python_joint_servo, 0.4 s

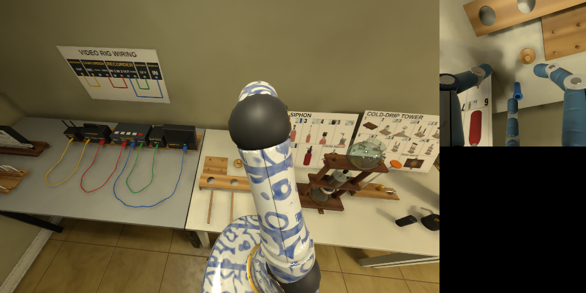R joints -44 31 -46 104 26 57 -57, 504 63 1019, 0 -1 -100, 72 70 0, 68, tips 0 -42 146, 36 21 146, -36 21 147. Torso joints 582. Base. Camera 16 159 1601, 63 6 -77, 10 -100 0
arm.servo_j([-0.764, 0.534, -0.808, 1.809, 0.448, 0.989, -0.997])
arm.gripper.move(0.068)
arm.move_thumb(0.000, -0.042, 0.146)
arm.move_index(0.036, 0.021, 0.146)
arm.move_middle(-0.036, 0.021, 0.147)
torso.move(0.582)
base.move(0.000, 0.000, 0.000)

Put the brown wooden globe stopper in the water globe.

arm.servo_j([-0.713, 0.742, -0.696, 1.734, 0.603, 0.879, -1.006])
arm.move_middle(-0.037, 0.021, 0.147)
